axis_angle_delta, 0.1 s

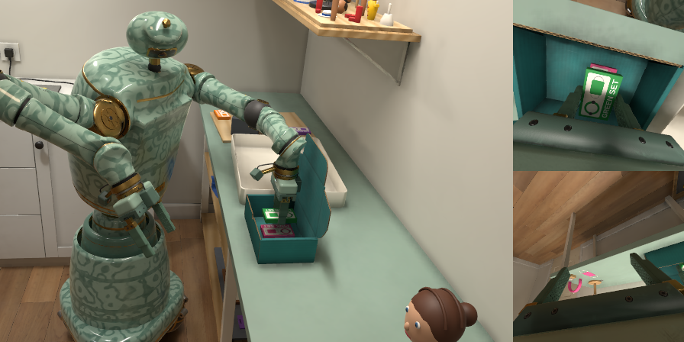R 426 -423 134, 58 3 -81, -17 98 -9, 110. L 595 -78 71, 0 -1 -100, -53 85 -1, 55. Base. Camera 928 -1226 784, -30 84 -44, 92 38 10

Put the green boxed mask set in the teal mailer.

right position: 0.0 0.0 0.0
left position: 0.1 0.1 -2.7; rotation: -0.68 -0.71 0.17 0.1; gripper: 5.2
base: 0.0 0.0 0.0
